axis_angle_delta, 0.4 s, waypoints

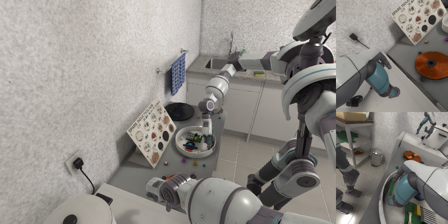R 400 -57 826, -22 1 -98, 2 100 0, 34, tips 21 21 153, 21 95 154, 9 55 78. L 522 501 955, 1 0 -100, -95 31 0, 50, tips 21 -10 153, 21 -106 155, 8 -54 93. Base. Camera 301 879 1702, 33 -76 -56, -93 -37 -4

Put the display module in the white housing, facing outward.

right position: 0.0 0.0 -0.6; rotation: 0.80 -0.59 -0.06 0.1; gripper: 1.9; thumb: 0.1 1.8 -0.3; index: 0.2 -1.8 -0.3; middle: 0.0 0.0 0.0
left position: 0.0 0.0 0.0; gripper: 4.9; thumb: 0.0 0.0 0.0; index: 0.0 0.0 0.0; middle: 0.0 0.0 -0.1
base: 0.0 0.0 0.0
